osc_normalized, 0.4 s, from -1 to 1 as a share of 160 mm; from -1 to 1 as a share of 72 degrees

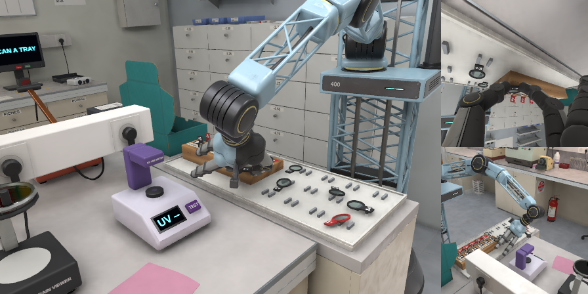R 785 -20 67, -59 -33 -74, 45 -89 4, 15, tips 0 -20 176, 30 124 157, 0 19 178, -30 124 158. Camera 1427 468 430, -70 -62 -35, -65 76 -5

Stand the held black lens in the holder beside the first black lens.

[-0.006, -0.004, 0.056, -0.001, -0.007, 0.000, 0.99, 0.000, 0.034, -0.013, 0.000, -0.068, 0.052, 0.000, -0.038, -0.019, 0.000, -0.063, 0.052]
